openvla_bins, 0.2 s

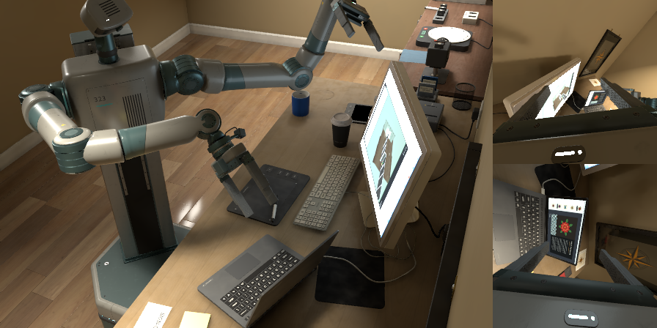R 34 111 1364, 54 84 -3, 44 -32 -84, 128. L 371 -388 1611, 23 80 -55, -79 -18 -59, 128. Camera 1199, -6 -81 -59

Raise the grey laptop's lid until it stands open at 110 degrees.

done
